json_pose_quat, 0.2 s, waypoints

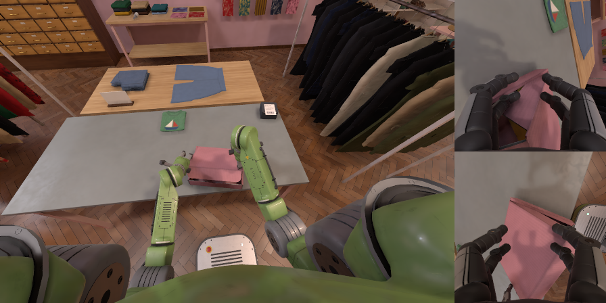R 484 -115 207, 31 -4 -95, -94 -16 -30, 73, tips 19 -45 147, 18 44 147, -18 44 147, -18 -44 147. L 531 159 136, 70 -4 -71, 63 -43 65, 37, tips 18 26 146, 18 -27 147, -18 -25 146, -18 26 146. Base. Camera 102 -9 831, 55 -7 -83, -12 -99 0
{"right": {"position": [0.484, -0.115, 0.207], "rotation": [0.086, -0.750, 0.642, -0.135], "gripper": 0.073, "thumb": [0.019, -0.045, 0.147], "index": [0.018, 0.044, 0.147], "middle": [-0.018, 0.044, 0.147], "ring": [-0.018, -0.044, 0.147]}, "left": {"position": [0.531, 0.159, 0.136], "rotation": [0.220, 0.785, 0.488, 0.311], "gripper": 0.037, "thumb": [0.018, 0.026, 0.146], "index": [0.018, -0.027, 0.147], "middle": [-0.018, -0.025, 0.146], "ring": [-0.018, 0.026, 0.146]}, "base": [0.000, 0.000, 0.000]}

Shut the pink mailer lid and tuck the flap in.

{"right": {"position": [0.484, -0.113, 0.206], "rotation": [0.086, -0.746, 0.646, -0.132], "thumb": [0.019, -0.045, 0.146], "index": [0.018, 0.045, 0.147], "ring": [-0.018, -0.045, 0.147]}, "left": {"position": [0.532, 0.160, 0.136], "rotation": [0.219, 0.784, 0.490, 0.312], "thumb": [0.018, 0.027, 0.146], "index": [0.018, -0.027, 0.146]}}
